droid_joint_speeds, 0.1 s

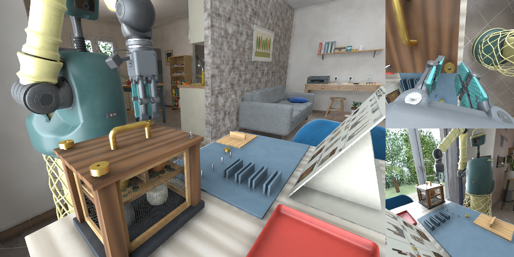R joints 165 -12 -4 118 16 -50 106, 616 -191 233, 0 -1 -100, -89 46 0, 36. Torso joints 490. Base. Camera 970 -546 328, -49 82 -29, 86 50 -3

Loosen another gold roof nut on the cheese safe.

[-0.07, -0.25, -0.14, -0.01, 0.35, -0.03, 0.59, 0.68, -0.001, 0.000, 0.000, 0.00]
